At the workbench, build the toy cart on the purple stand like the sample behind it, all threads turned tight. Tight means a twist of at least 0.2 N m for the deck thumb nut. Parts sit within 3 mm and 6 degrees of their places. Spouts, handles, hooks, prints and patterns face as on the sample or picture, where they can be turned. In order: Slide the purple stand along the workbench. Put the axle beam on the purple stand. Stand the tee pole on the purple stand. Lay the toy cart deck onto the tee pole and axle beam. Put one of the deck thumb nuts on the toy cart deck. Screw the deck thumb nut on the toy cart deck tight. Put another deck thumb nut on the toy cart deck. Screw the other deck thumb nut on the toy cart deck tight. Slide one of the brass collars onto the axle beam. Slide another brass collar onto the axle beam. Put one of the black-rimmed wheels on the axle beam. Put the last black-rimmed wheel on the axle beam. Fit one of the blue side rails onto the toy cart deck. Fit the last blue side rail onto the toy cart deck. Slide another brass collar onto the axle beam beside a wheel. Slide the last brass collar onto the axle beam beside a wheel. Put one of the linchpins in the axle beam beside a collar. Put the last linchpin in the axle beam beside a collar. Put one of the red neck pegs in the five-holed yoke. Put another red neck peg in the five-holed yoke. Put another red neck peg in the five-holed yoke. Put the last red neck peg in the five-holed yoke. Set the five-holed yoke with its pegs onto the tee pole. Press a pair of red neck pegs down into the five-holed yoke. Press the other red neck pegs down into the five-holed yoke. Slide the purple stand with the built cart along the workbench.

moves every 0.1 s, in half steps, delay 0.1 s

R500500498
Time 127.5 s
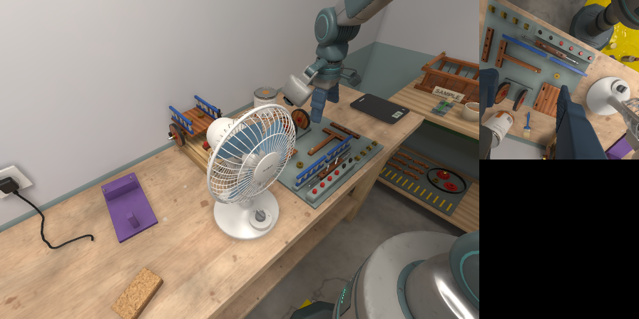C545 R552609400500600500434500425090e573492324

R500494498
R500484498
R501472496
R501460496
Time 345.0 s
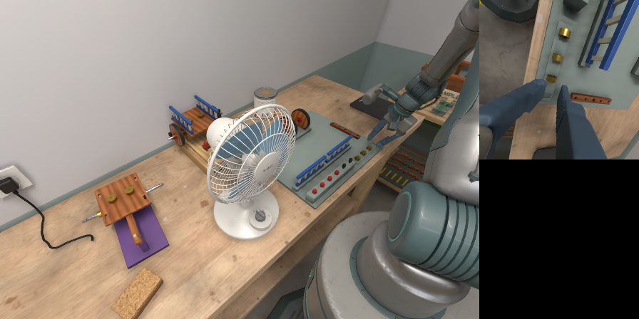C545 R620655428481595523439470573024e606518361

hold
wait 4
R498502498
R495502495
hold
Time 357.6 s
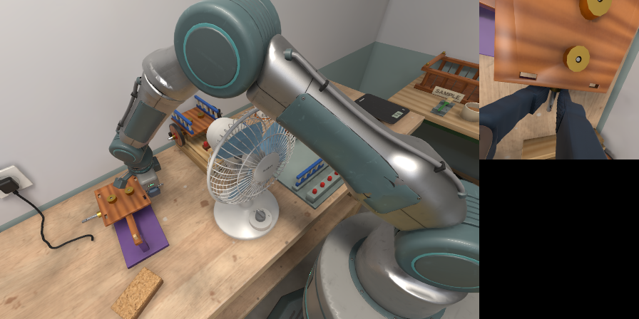C545 R420653374483595525449470580017e495529329

hold
R502500500
R502492502
R503482503
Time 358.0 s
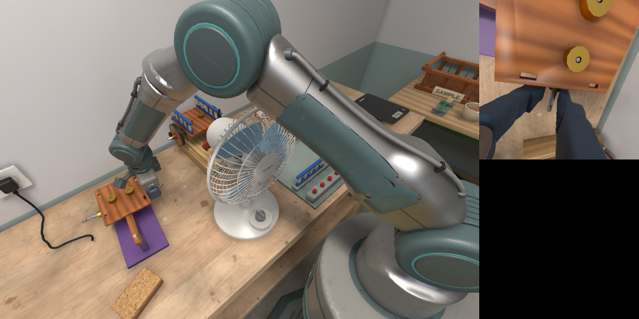C545 R419653374483595525449470580024e495529329

R505458503
R511436507500504500500
R529414517497522497500
R553404529493540496500
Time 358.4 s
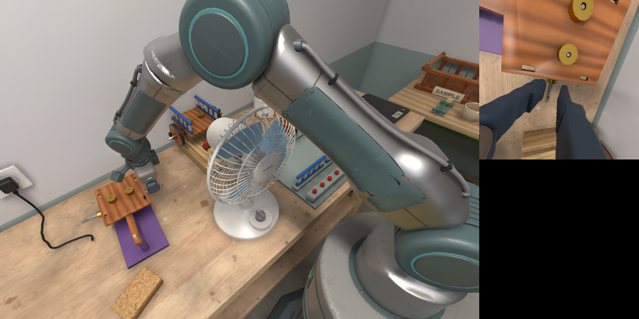C545 R420645375483595525450470581024e498524328

R574404544491554496500
R591416552489558495500
R605440561489554495500
R614458567490546498500
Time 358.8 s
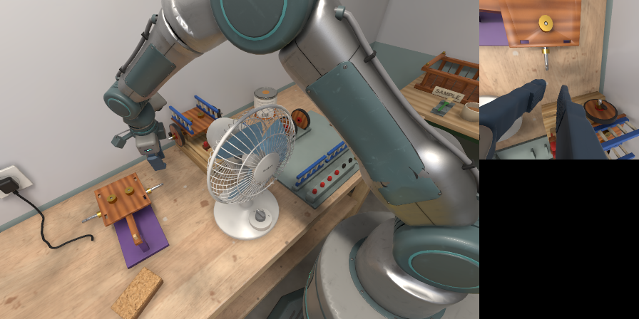C545 R434626383494597523479476595024e509515329

R619472572490540498500
R617478572492538498500
R619486572492536498500
R617488572494532499500
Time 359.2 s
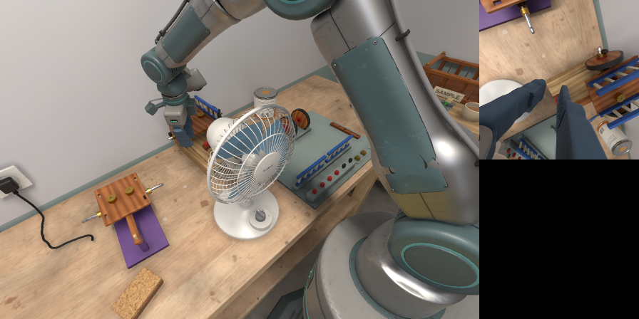C545 R457619398501599517508484598024e521509335

R619492572494530501500
R617494572494530501500
R617494572496530501500
R615496571496530501500
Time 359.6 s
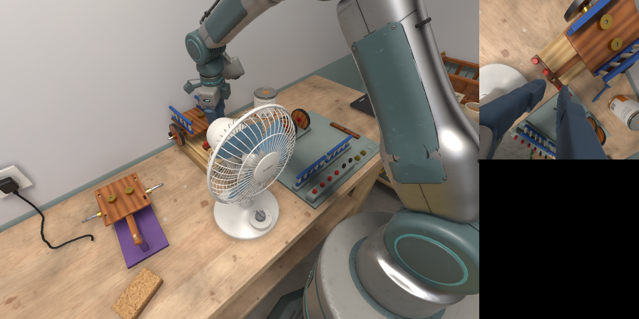C545 R481617413503599511530489595024e532507342

R617498572496528501500
R617500572496528501500
R617500572496528501500
R615500571496526501500
